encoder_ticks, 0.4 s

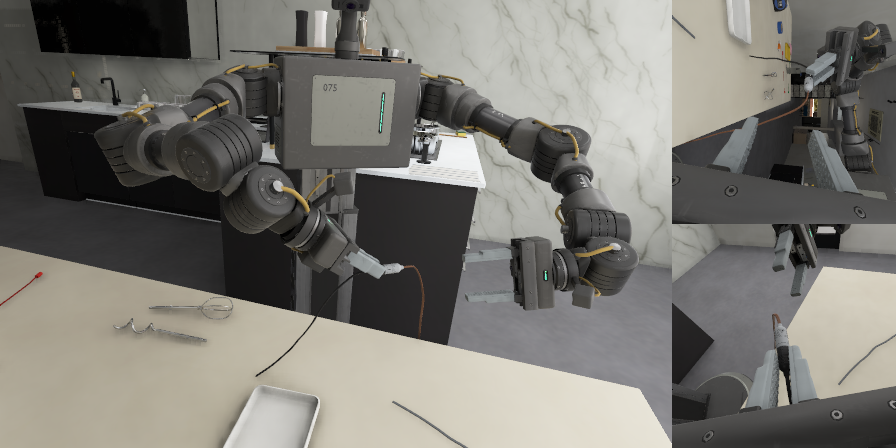R joints 74 35 -68 81 -62 26 -134, 593 -105 200, -4 83 -56, 100 5 0, 12. L joints 78 23 -108 54 1 74 -38, 611 67 172, -31 -93 -18, -30 -8 95, 55. Torso joints 788. Base. Camera 1080 -315 476, -89 27 -37, 27 96 5
2888,2444,1278,2967,1337,2349,526,12,2933,2311,819,2658,2056,2893,1619,55,788,0,0,2048

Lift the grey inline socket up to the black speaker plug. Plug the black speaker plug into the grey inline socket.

2810,2535,1358,3132,1412,2193,697,0,3028,2376,725,2719,2088,2859,1530,55,788,0,0,2048
